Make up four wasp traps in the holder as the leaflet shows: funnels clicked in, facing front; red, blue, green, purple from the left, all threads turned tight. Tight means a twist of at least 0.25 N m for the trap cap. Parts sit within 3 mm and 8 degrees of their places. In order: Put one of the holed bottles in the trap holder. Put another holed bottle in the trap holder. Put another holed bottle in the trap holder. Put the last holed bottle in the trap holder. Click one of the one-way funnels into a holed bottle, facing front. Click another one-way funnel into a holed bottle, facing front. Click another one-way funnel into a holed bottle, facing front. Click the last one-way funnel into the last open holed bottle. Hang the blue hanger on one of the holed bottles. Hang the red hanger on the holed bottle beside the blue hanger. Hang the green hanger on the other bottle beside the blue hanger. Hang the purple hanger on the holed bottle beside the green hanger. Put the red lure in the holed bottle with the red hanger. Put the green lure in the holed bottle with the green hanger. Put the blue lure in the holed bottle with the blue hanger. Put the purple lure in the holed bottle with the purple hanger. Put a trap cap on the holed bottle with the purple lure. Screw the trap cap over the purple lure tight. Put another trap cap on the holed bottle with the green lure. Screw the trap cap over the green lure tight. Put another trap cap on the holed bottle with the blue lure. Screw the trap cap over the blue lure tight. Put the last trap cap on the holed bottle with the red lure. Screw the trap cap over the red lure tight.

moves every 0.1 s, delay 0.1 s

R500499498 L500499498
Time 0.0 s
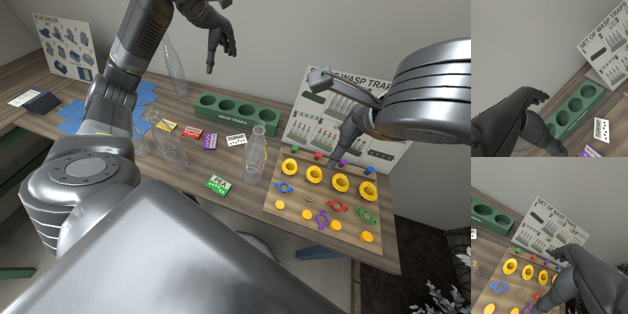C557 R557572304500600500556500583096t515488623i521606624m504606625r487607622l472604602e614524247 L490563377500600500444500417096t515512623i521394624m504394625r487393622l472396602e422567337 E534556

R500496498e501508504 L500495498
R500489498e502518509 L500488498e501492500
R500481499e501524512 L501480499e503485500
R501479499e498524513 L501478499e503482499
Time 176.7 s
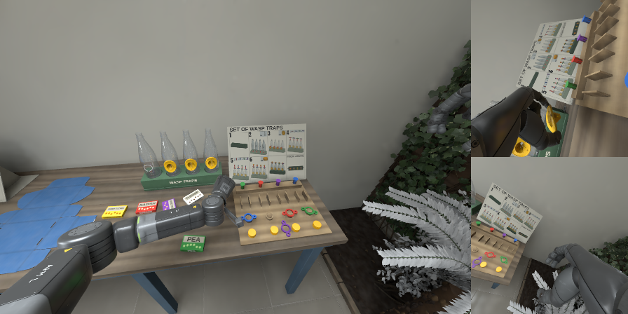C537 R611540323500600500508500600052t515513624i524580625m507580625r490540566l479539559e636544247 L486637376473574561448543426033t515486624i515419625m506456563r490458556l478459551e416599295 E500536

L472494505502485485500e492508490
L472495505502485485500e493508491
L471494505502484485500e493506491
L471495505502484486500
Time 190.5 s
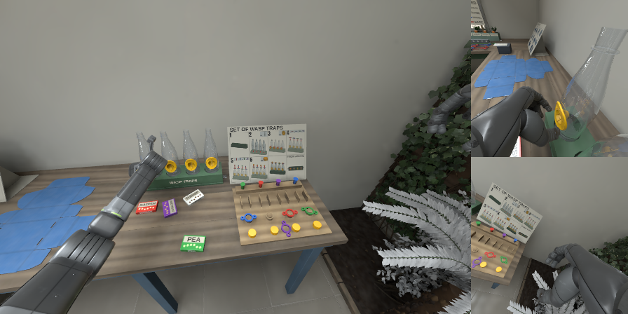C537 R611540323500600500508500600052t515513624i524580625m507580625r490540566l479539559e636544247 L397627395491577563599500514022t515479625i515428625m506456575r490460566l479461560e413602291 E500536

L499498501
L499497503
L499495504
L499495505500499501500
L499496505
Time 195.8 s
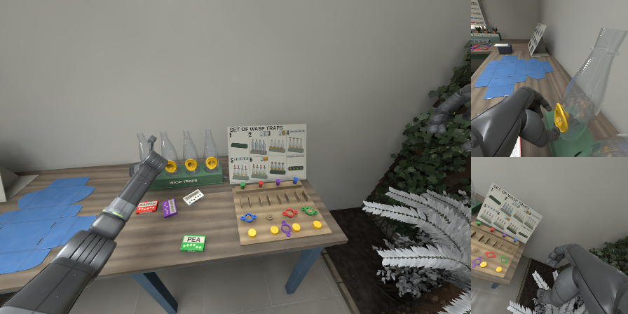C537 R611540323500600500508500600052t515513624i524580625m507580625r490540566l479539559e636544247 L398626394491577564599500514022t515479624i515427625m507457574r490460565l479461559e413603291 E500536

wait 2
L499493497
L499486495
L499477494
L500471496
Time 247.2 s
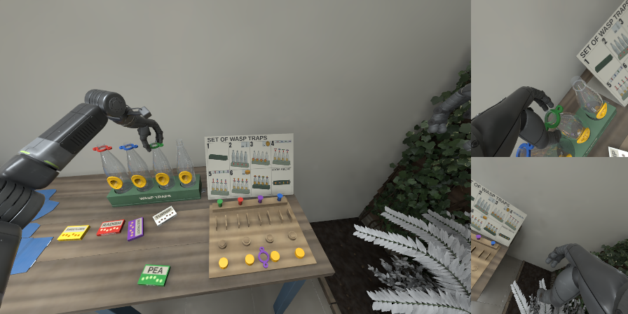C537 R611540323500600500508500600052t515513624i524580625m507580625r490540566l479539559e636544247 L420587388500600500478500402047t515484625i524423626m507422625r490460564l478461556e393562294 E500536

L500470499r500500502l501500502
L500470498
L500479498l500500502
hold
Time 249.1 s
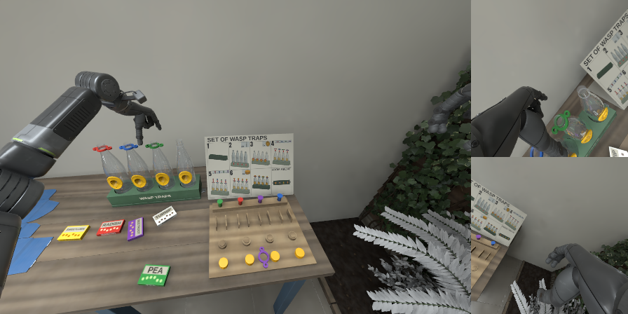C537 R611540323500600500508500600052t515513624i524580625m507580625r490540566l479539559e636544247 L420576388500600500478500402072t515512623i515394624m506456575r490460566l479461559e395556295 E500536

L519475485500503500500t500485501i500512502
L534472474500504500500t500487496i500515499e495490495
L544483467500504500500t500490490i500512496
L550495463500504500500t501488483i500510489
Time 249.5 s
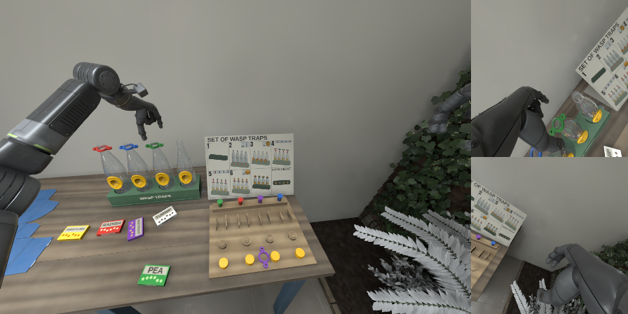C537 R611540322500600500508500600052t515513624i524580625m507580625r490540566l479539559e636544247 L426569384500600500476500403050t515496624i515407626m506456574r490460566l479461559e394554295 E500536

L552500462500504499500t501492488i501510484
L552499462500504499500t499497499i500504498m500500499r500500499
L551499463499504499500t499500499i499499499m501500500r499500500
L551499463499504500500i500500499m501500500
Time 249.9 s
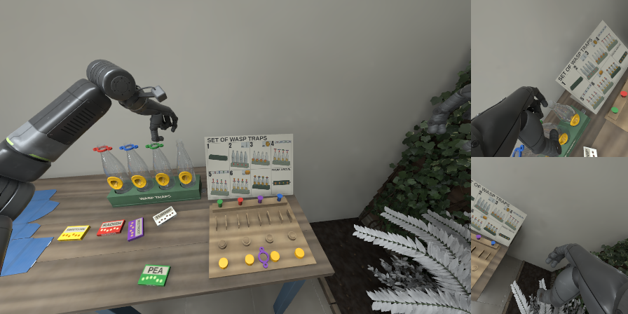C537 R611540323500600500508500600052t515513624i524580625m507580625r490540566l479539559e636544247 L446569370500600501471501404032t516485610i516420612m506456574r490460566l479461559e392556294 E500536

L552500462499504500500t500497498i501504496m500500499r500500499l500500499e510496508
L552502462500504500500t500495499i501506497m500500497r500500497l500500497
L551505463500504500500t500501500i500499499m499500500r500500499l501500500
L550510464500504499500t500503501r500500501l500500501
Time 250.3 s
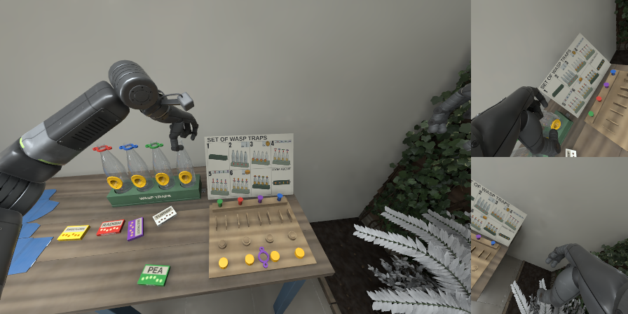C537 R611540323500600500508500600052t515513624i524580625m507580625r490540566l479539559e636544247 L466568356500600500466500406029t515483609i516423611m506456573r490460565l478461558e396554297 E500536

L548517465499504499500t500500501i500500499m500500501r500500501l500500501
L545526467499504499500t500495500i500505499m500500497r500499498l500500498
L542533469500504500500t500494499i500507499r500500497
L538540471500504500500t500501497i500499497m500500502r500500502l501500501
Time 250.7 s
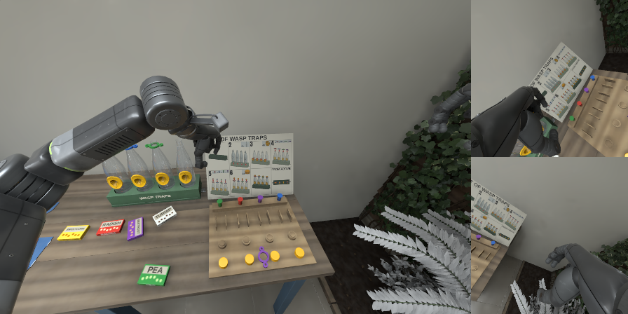C537 R611540323500600500508500600052t515513624i524580625m507580625r490540566l479539559e636544247 L485574343500600500461500408029t515483610i516423610m506456573r490460565l478461558e404556302 E500536

L535545474500504500500t500503500i500497500m500500503r500500502
L530549477500504500500t501504498i500496498r500500502l500500502
L527552479500504500500r500500501e515528503
L525554481500504499500e515528501
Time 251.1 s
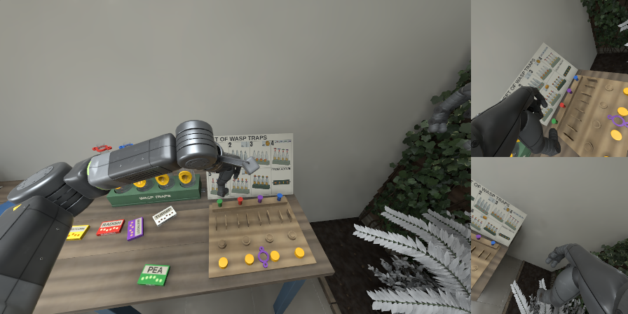C537 R611540323500600500508500600052t515513624i524580625m507580625r490540566l479539559e636544247 L499591333500600500456500410029t516484608i516422609m506456574r490460565l479461559e412565305 E500536

L525555481500504499500
L525556481500504500500
L525554481500504500500
L525554482500504500500
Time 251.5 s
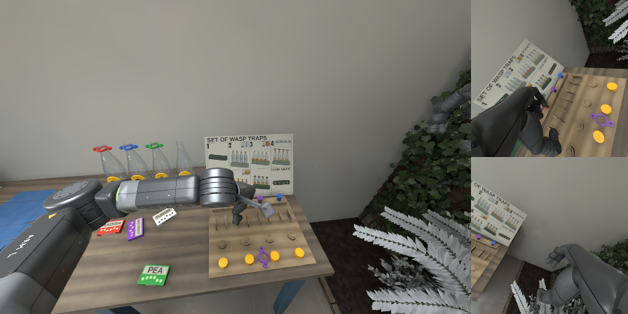C537 R611540323500600500508500600052t515513624i524580625m507580625r490540566l479539559e636544247 L509613326500600500452500412030t517484607i516422607m506456574r490460566l478461559e418577306 E500536

L525555481500504500500
L524555481501504500500e522531493
L524554481501503499500e522529491
L520544485500503499500
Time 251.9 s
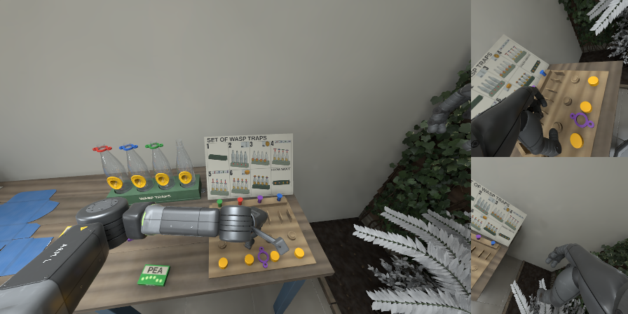C537 R611540323500600500508500600052t515513624i524580625m507580625r490540566l479539559e636544247 L519634319500600499447499415030t517484607i516422607m506456574r490460566l478461559e426590303 E500536

L513530489
L506515495
hold
hold
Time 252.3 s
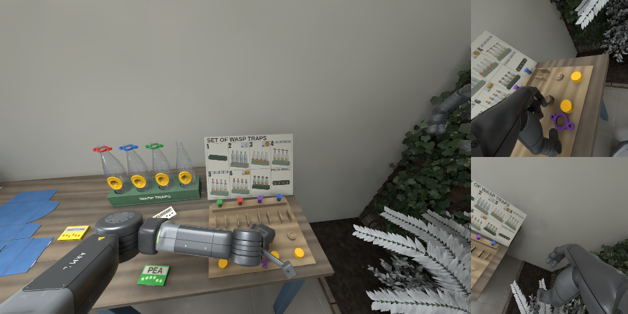C537 R611540323500600500508500600052t515513624i524580625m507580625r490540566l479539559e635544247 L525648315500600499445500417030t517484607i516422607m506456574r490460566l478461559e431597301 E500536

L499499499
hold
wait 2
L499509499501501500500
L499518499
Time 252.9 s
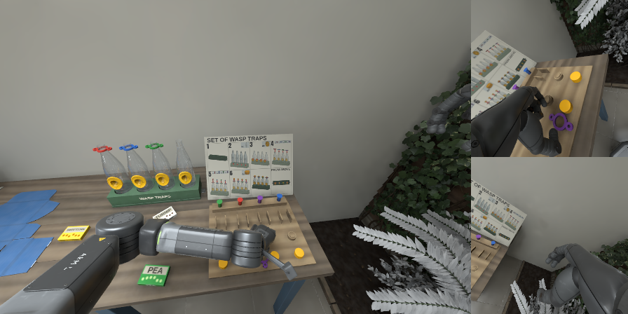C537 R611540323500600500508500600052t515513624i524580625m507580625r490540566l479539559e636544247 L525648315500600499445500417030t517484607i516422607m506456574r490460566l478461559e431597301 E500536

L499520498
L499515499
L500512499
L499511500
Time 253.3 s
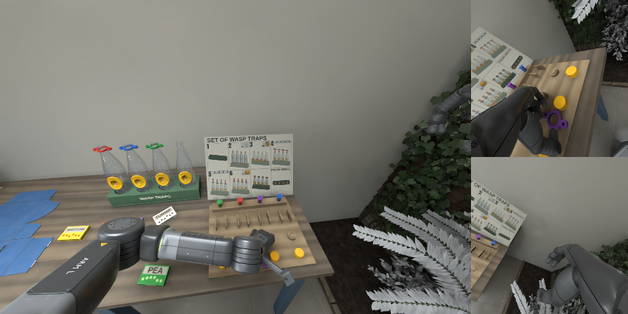C537 R611540323500600500508500600052t515513624i524580625m507580625r490540566l479539559e636544247 L525655314500600500444500417030t517484607i516422607m506456574r490460566l478461559e431601299 E500536

L499507500
hold
hold
hold
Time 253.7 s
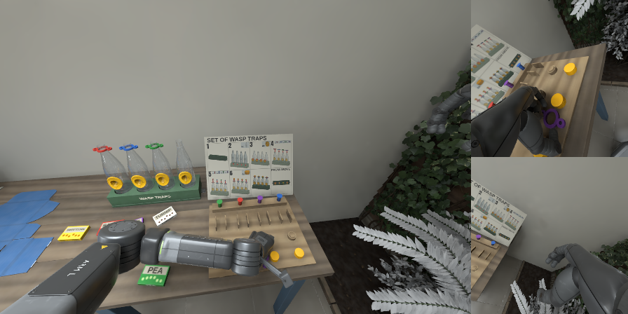C537 R611540323500600500508500600052t515513624i524580625m507580625r490540566l479539559e636544247 L525658314500600500444500417030t517484607i516422607m506456574r490460566l478461559e431602298 E500536

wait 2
L500500499
hold
L499501499
L499501500
Lt500497499i500503500
L499500500t500495499i501508500
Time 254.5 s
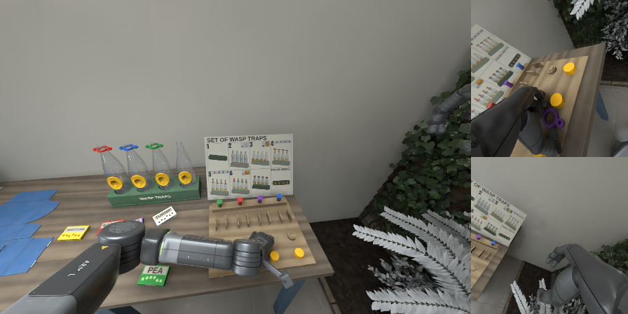C537 R611540323500600500508500600052t515513624i524580625m507580625r490540566l479539559e636544247 L525658314500600500444500417030t517484607i516422607m506456574r490460566l478461559e431602298 E500536

Li500505500
Lt500496500i500505500
Li500504500
Lt500498500
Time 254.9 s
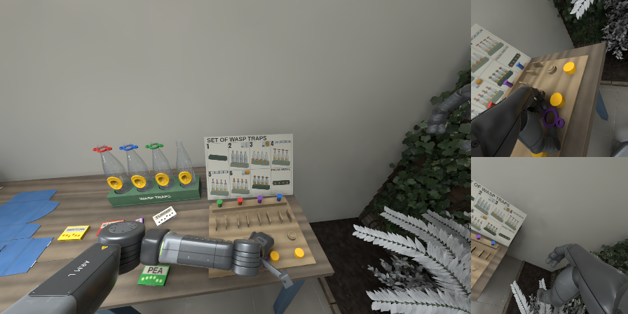C537 R611540323500600500508500600052t515513624i524580625m507580625r490540566l479539559e636544247 L525658314500600500444500417022t516479606i517428607m506456574r490460566l478461559e431603297 E500536

Li500500501
Lt500500499i500502500r500500499
L499500500t500499500i500503499m500500497r500500497l501500497
Lt500499500
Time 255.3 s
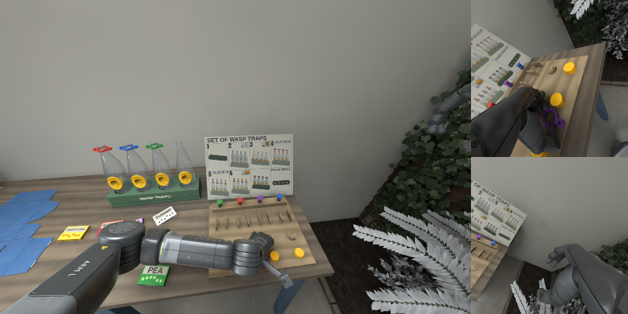C537 R611540323500600500508500600052t515513624i524580625m507580625r490540566l479539559e636544247 L525658314500600500444500417020t516479606i517430608m506456574r490460566l478461559e431603297 E500536

L499501500t500497499i501505498m500500497r500500497
Lm500500497r500500497l500500498
Lt500497499m500500497l500500498
Lm500500497r500500497l500499498
hold
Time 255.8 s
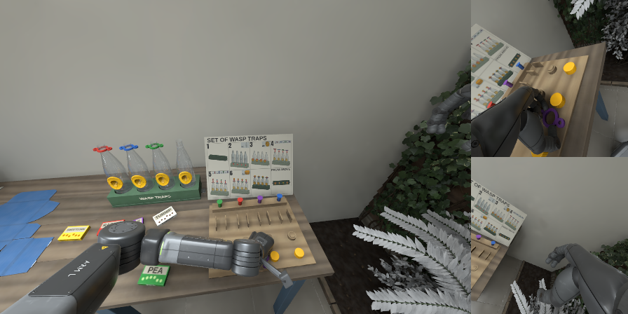C537 R611540323500600500508500600052t515513624i524580625m507580625r490540566l479539559e636544248 L525658314500600500444500417020t517478606i517430608m506456569r490460561l479461555e431603298 E500536

Lm500500497r500499498l500499498
hold
hold
L499497499r500499499
L499491500500500501500
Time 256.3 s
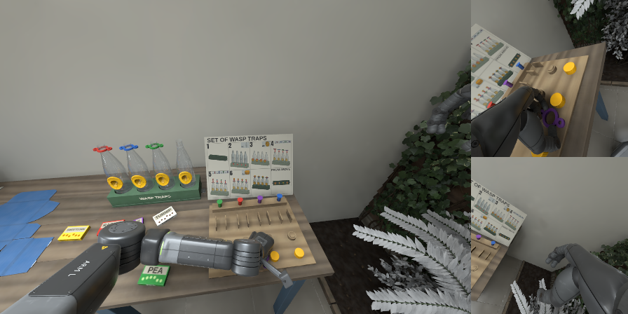C537 R611540323500600500508500600052t515513624i524580625m507580625r490540566l479539559e636544247 L525658314500600500444500417020t517478607i517430608m506456565r490459559l478460553e431603298 E500536

L498477501500498501500
L495464504500496500500
L489452509500491500500e497481512
L483446515500487500500e496477513
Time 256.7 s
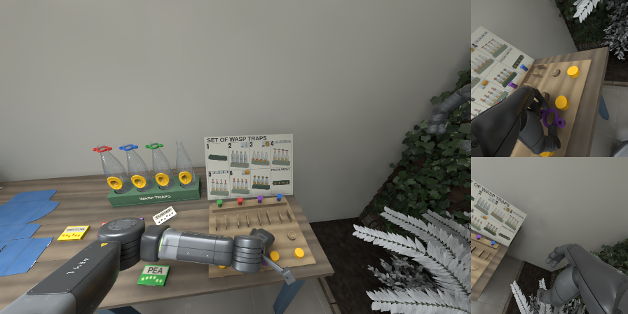C537 R611540323500600500508500600052t515513624i524580625m507580625r490540566l479539559e636544247 L524651315500600500446500416020t517478607i517430608m506456565r490458558l478460553e431600299 E500536

L480443518500484500500e497476513
L479442518500483500500e498476512
L478442518500482500500e500475512
L479442518500482500500e502473512
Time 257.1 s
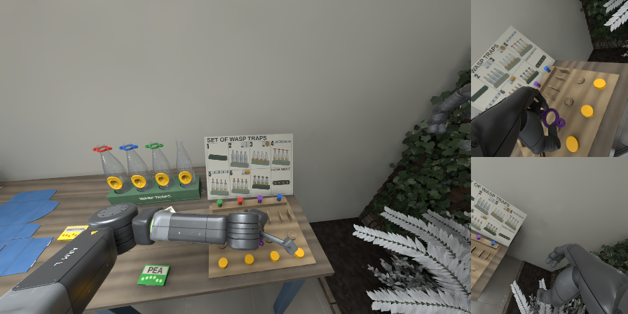C537 R611540323500600500508500600052t515513624i524580625m507580625r490540566l479539559e636544247 L518631321500600500463500407020t517478607i517430608m506456565r490458558l478460553e429591304 E500536

L479442518500483501500e503471512
L479442518500483501500e502463513
L479443518500483500500e498449513
L479443518500483500500e494434512
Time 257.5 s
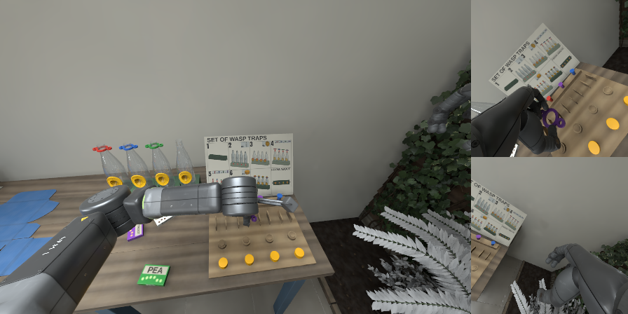C537 R611540323500600500508500600052t515513624i524580625m507580625r490540566l479539559e636544247 L510609328500600500485500401020t517478607i517430608m506456565r490458558l478460553e429580308 E500536

L479442518500483500500e493426507
L478442518500483501500e493426502
L476444520500482500500e491430495
L472450523500481500500e489434489
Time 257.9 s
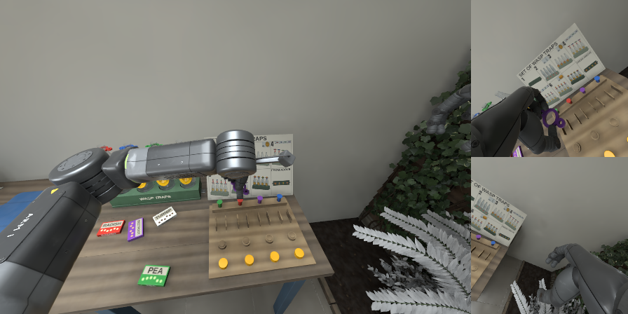C537 R611541323500600500508500600052t515513624i524580625m507580625r490540566l479539559e636544247 L502588335500600500508500400020t517478607i517430608m506456565r490458558l478460553e426555311 E500536

L466457529500481500500e487442485
L460468534500481500500e486449482
L456480539500481500500e486467485
L453490541500481500500e488484490
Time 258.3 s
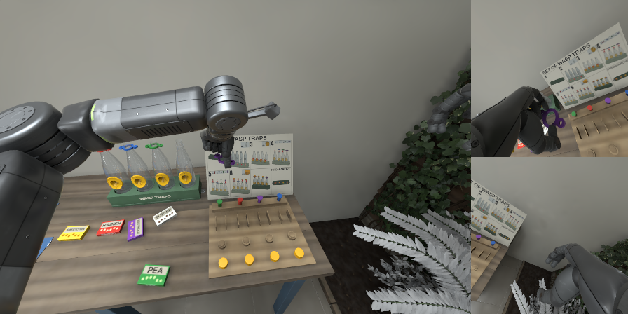C537 R611540323500600500508500600052t515513624i524580625m507580625r490540566l479539559e636544247 L490571346499600500532500405020t517478607i517430608m506456565r490458558l478460553e421532306 E500536

L453498542500482500500e490499496
L453502542501483500500
L453505542501483500500
L452507541500483501500
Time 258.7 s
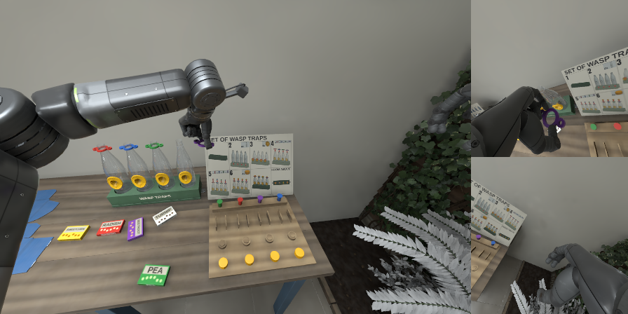C537 R611540323500600500508500600052t515513624i524580625m507580625r490540566l479539559e636544247 L473569362500600499554499416020t517478607i517430608m506456565r490458558l478460553e417529303 E500536

L453509540500483501500
L454510540501483500500
L454511540501483500500e511509507
L455511539501483500500e517508508
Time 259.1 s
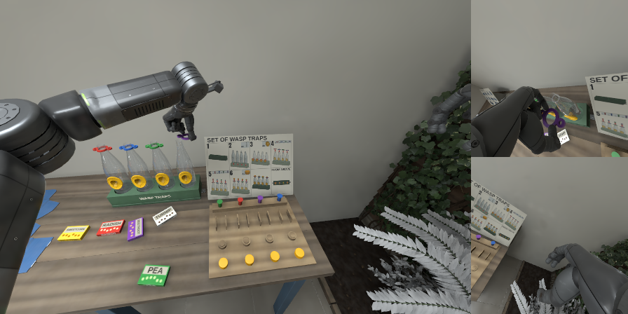C537 R611540323500600500508500600052t515513624i524580625m507580625r490540566l479539559e636544247 L455572378500600499571499430020t517478607i517430608m506456565r490458558l478460553e417533304 E500536

L465508530501487501500
L478505519501492501500
L490501508
L496499501501499500500
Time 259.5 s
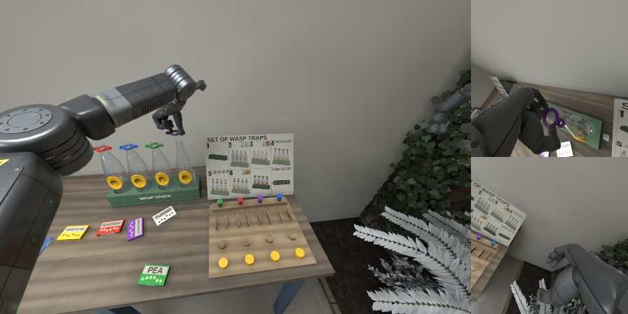C537 R611540322500600500508500600052t515513624i524580625m507580625r490540566l479539559e636544247 L442576390500600499583500444020t517478607i517430608m506456565r490458558l478460553e423535307 E500536

L499499499
hold
hold
hold
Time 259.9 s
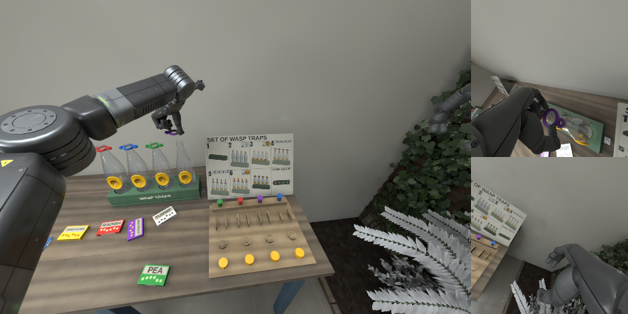C537 R611540322500600500508500600052t515513624i524580625m507580625r490540566l479539559e636544247 L441576391500600500583500445020t517478607i517430608m506456565r490458558l478460553e423536307 E500536

hold
L501501498502500503500
L502503498504501505500
L503504498506502507500
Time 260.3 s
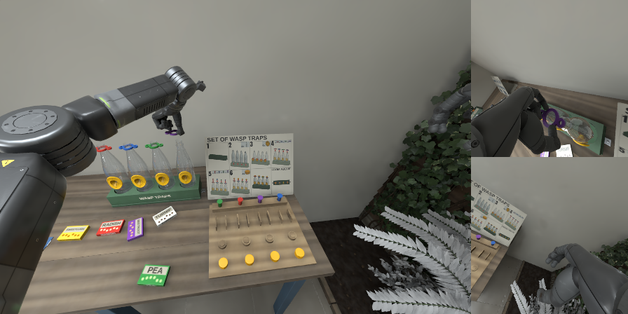C537 R611540322500600500508500600052t515513624i524580625m507580625r490540566l479539559e636544247 L441576391497600501583503444020t517478607i517430608m506456565r490458558l478460553e423536307 E500536

L503504498506502507500
L503505498506502507500
L503505498506502507500
L503505498506502507500
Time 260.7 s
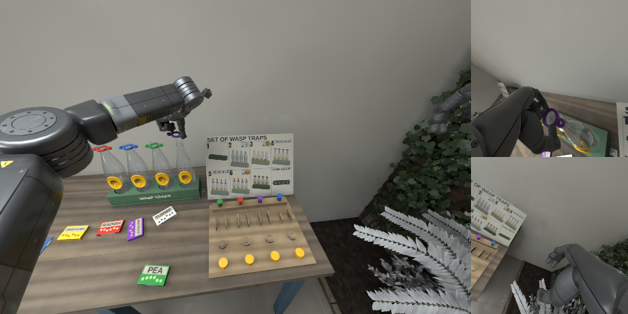C537 R611540322500600500508500600052t515513624i524580625m507580625r490540566l479539559e636544247 L443579391488599509581515443020t517478607i517430608m506456565r490458558l478460553e422536307 E500536

L504505499506501508500
L503505499505501507500
L503505499504501506500
L501505498503501504500
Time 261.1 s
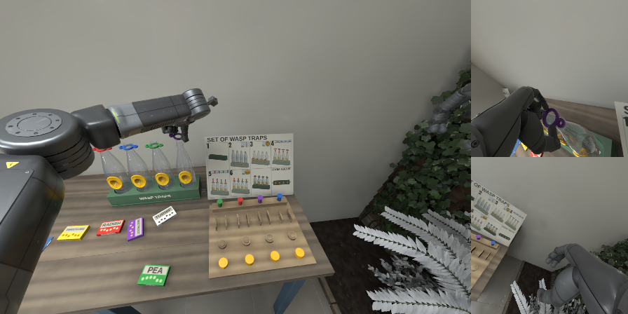C537 R611540322500600500508500600052t515513624i524580625m507580625r490540566l479539559e636544247 L444581391479596516578527443020t517478607i517430608m506456565r490458558l478460553e422537307 E500536

L500506498
L498506499501500501500
L497505500
L496502501500500500500
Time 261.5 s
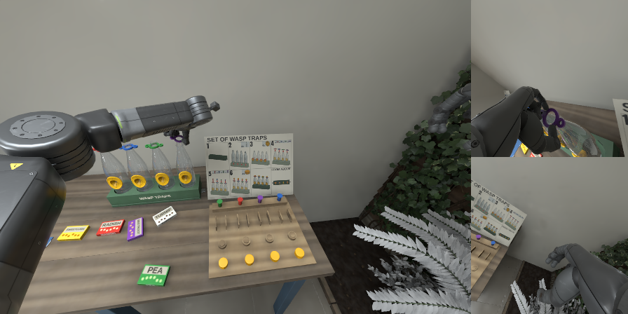C537 R611540322500600500508500600052t515513624i524580625m507580625r490540566l479539559e636544247 L444583391476595519576530443020t517478607i517430608m506456565r490458558l478460553e422538308 E500536

L495500502498500498500
L495500502494500492500
L495501501490500487500
L496502501489500484500
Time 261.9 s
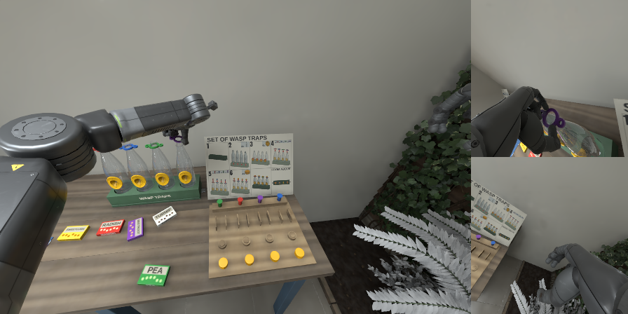C537 R611540322500600500508500600052t515513624i524580625m507580625r490540566l479539559e636544247 L443584392482597514578523442020t517478607i517430608m506456565r490458558l478460553e422539308 E500536

L497504500490500485500
L498505500493500489500
L499506499495500494500e502502501
L500505498498500497500e501499500
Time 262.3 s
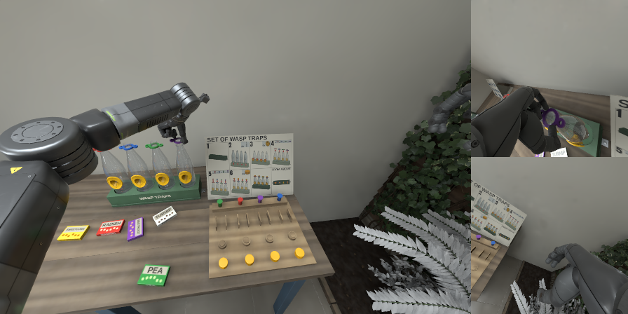C537 R611540322500600500508500600052t515513624i524580625m507580625r490540566l479539559e636544247 L443586392499600502580502440020t517478607i517430608m506456565r490458558l478460553e422541308 E500536

L500505498499500498500
L500505498
L499504499
L499503499
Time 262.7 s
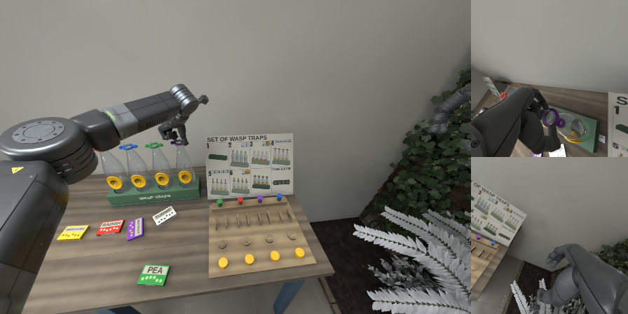C537 R611540322500600500508500600052t515513624i524580625m507580625r490540566l479539559e636544247 L443588391501600500580499441020t517478607i517430608m506456565r490458558l478460553e422541308 E500536

hold
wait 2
L499499498t499499499i500503499
Lt500499500i500501500
Lt500501500i500499500
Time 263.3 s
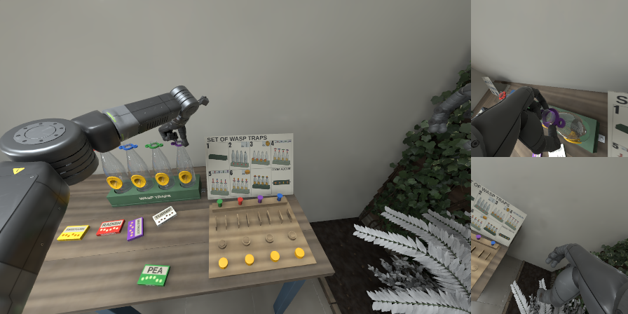C537 R611540322500600500508500600052t515513624i524580625m507580625r490540566l479539559e636544247 L444589391501600500580500440020t517478607i517430608m506456565r490458558l478460553e421542308 E500536

Lt500502500i500498500
Lt500503500i500497500
Lt499506501i499493500m500500504r500500502l500500502
Lt499504500m500500506r500500504l500500503
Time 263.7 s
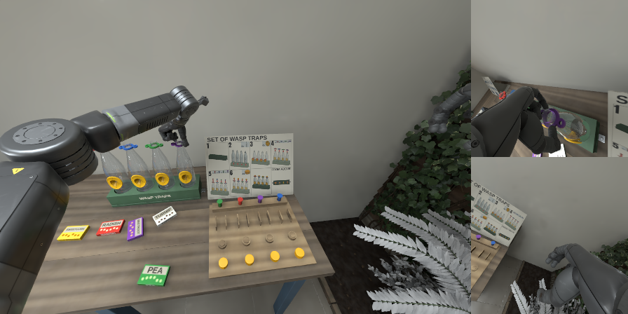C537 R611540322500600500508500600052t515513624i524580625m507580625r490540566l479539559e636544247 L443589391501600500580500441023t517480607i517428608m506456565r490458558l478460553e421542308 E500536

Lm500500506r500501503l500501503
Lm500500505r500500502l500500503
Lr500500502
L499494499m500500502
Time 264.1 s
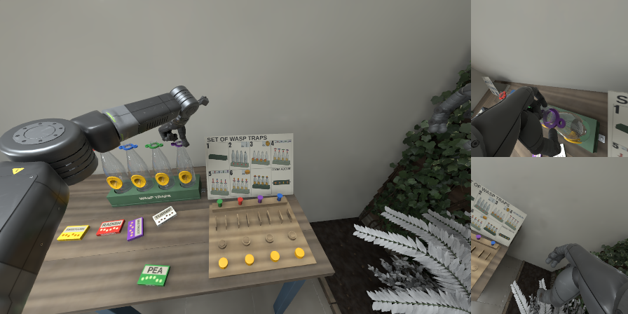C537 R611540322500600500508500600052t515513624i524580625m507580625r490540566l479539559e636544247 L443589391501600500580500441029t516484607i516422608m506456572r490459562l478460556e421542308 E500536

L499486499r500500502l500500501
L499478499r500500502
L499475499l501500501
L499475499
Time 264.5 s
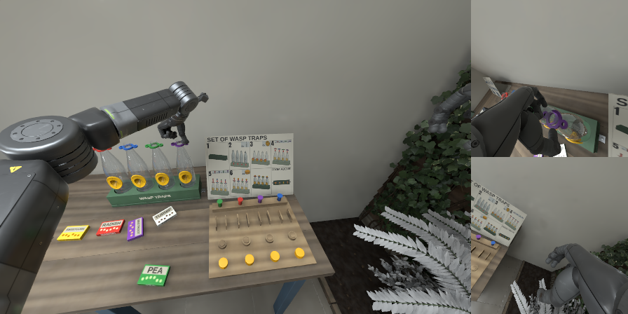C537 R611540322500600500508500600052t515513624i524580625m507580625r490540566l479539559e636544247 L444585391501600501580500441029t516484607i516422608m506456574r490459564l478460558e422540308 E500536

L499475499r500501501l501501501
L499480499
L499488498l500501501
hold
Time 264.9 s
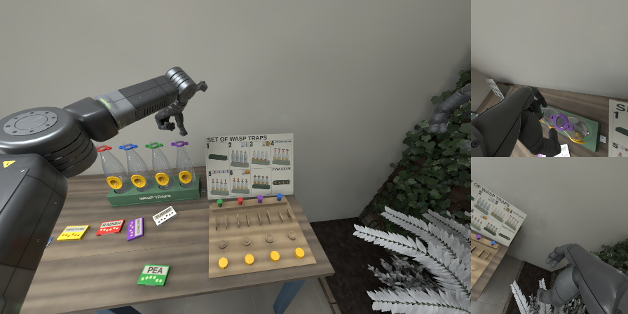C537 R611540322500600500508500600052t515513624i524580625m507580625r490540566l479539559e636544247 L444576392501600501580500441029t516484607i516422608m506456574r490460566l479461559e423536307 E500536

hold
hold
Lt501500501i500499502m500500501
Lt502504508i500493510m500499512
Lt502513515i502483516m499487534
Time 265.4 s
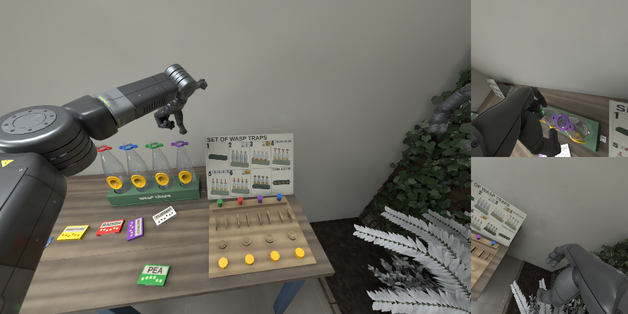C537 R611540322500600500508500600052t515513624i524580625m507580625r490540566l479539559e636544247 L444575391501600500580500441030t516484608i516421610m506457575r490460566l479461560e424536307 E500536

Lt499522515i504477513m499456547
Lt499522508i507482505m501443536
Lt499514501i503492500m501454515
Lt499507498i504498499m501475501
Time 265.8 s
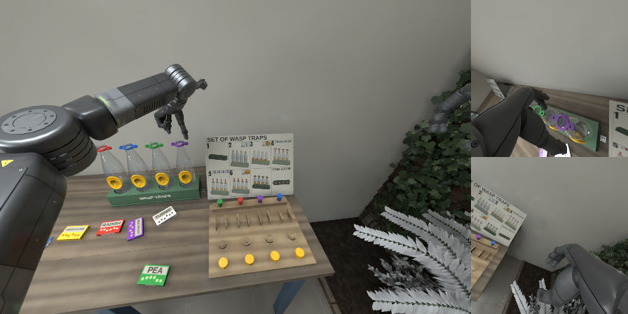C537 R611540322500600500508500600052t515513624i524580625m507580625r490540566l479539559e636544247 L444575391501600500580500441091t516508624i521396625m506409626r490460566l479461560e424536307 E500536

Lt499503499
hold
Lm500499500
L501498498500501500500t499492502i501500500m500503500
L516493492500502500500t500487502i500505500m500509501
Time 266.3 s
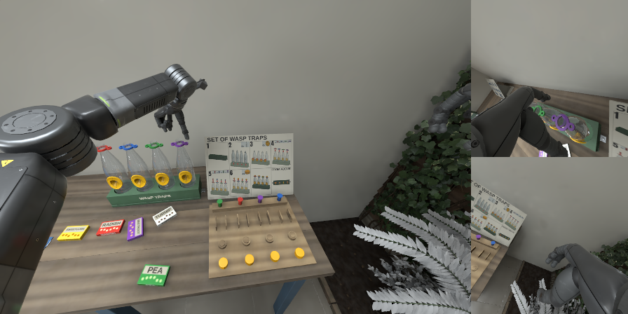C537 R611540322500600500508500600052t515513624i524580625m507580625r490540566l479539559e636544247 L444575391501600500580500441096t515512623i523398626m506393625r490460566l479461560e424536307 E500536

L535487485500503500500t500484501i500509500m500512500
L549482480500504500500t500489500i500506499m500512500e519486501
L552483478500504500500t500491500i500503498m500511500e523485502
L553486478500504500500t500489500i500506499m500512500
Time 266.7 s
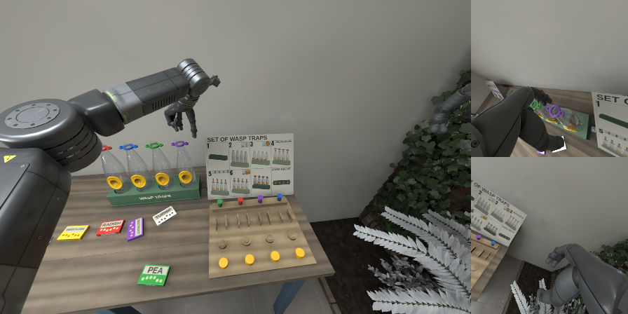C537 R611540322500600500508500600052t515513624i524580625m507580625r490540566l479539559e636544247 L457571386501600500578500437072t515495625i523408626m506407625r490460566l479461560e427533307 E500536

L553492477500504500500t500487500i500510500m500512500
L551501478500504500500t500490500i500511500m500512500
L549511479499504500500t500498500i500511500m500505500
L540528483499504500500t500498500i500504500m500505500e520511505
